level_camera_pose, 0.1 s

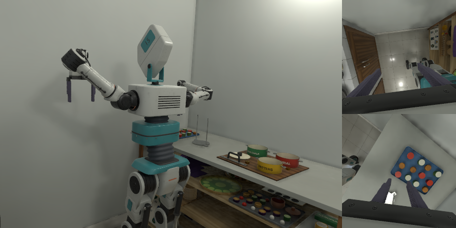R 94 313 2114, 1 100 0, 37 0 93, 53. L -518 165 1449, 0 100 0, 74 0 67, 128. Base. Camera 527, 1 15 99, 100 -6 0
R524578779501600500537500593053 L370541612500600500574500567128 B500500500

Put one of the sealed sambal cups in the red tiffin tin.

R525591778500600500525500597053
